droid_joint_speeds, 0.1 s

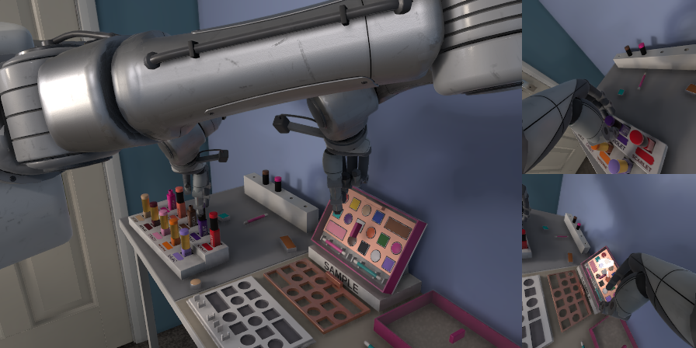R joints 86 86 -94 122 -110 40 -137, 524 -259 250, 0 0 -100, 92 39 -1, 14, tips 15 30 134, 17 72 136, 7 47 80, -11 43 71. L joints 76 39 -89 113 -128 101 -42, 506 122 116, 0 -1 -100, -69 -72 1, 26, tips 15 -30 135, 25 -71 135, 7 -72 135, -11 -44 71. Torso joints 791. Camera -79 -683 614, 64 66 -39, 71 -71 -3

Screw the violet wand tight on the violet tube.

[0.00, 0.00, 0.00, 0.00, -0.01, 0.00, 0.01, 0.87, 0.000, 0.000, 0.000, 0.000, 0.000, 0.000, 0.000, 0.000, 0.000, 0.000, 0.000, 0.000, 0.40, -0.34, -0.50, -0.91, 1.40, -0.13, 1.53, 0.75, 0.000, 0.000, 0.000, 0.000, 0.000, 0.000, 0.000, 0.000, 0.000, 0.000, 0.000, 0.000, 0.001]
